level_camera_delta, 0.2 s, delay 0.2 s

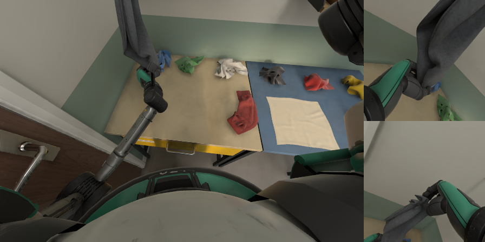R -142 65 432, -47 87 14, -83 -50 25, 0, tips 15 45 122, 21 60 126, 4 59 126, -13 52 122, -28 54 109. L -116 362 458, 32 26 91, 94 0 -33, 27, tips 15 -27 124, 21 -68 125, 4 -70 125, -13 -68 122, -28 -70 109. Base. Head -8 57. Camera 1321, 1 88 47, 100 -1 0

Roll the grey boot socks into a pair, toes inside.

R500500500t504522489i500483493m501491496r500500500 L500500500500500500494t500494499i500503500m500504500r500505500l500505500 B500500500
